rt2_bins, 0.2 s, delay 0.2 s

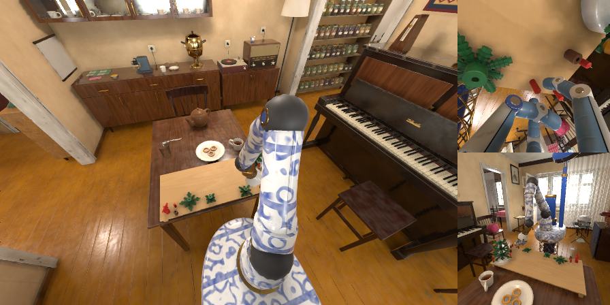R 372 -161 64, -1 -43 -90, -2 -90 43, 36, tips 0 28 102, 21 12 146, -22 12 147. Base. Head -18 47. Camera 16 126 778, 65 -21 -73, -31 -95 0

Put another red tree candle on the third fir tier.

0 128 128 127 128 128 128 191 128 128 128 128 128 128 128 128 128 128 128 128 128 128
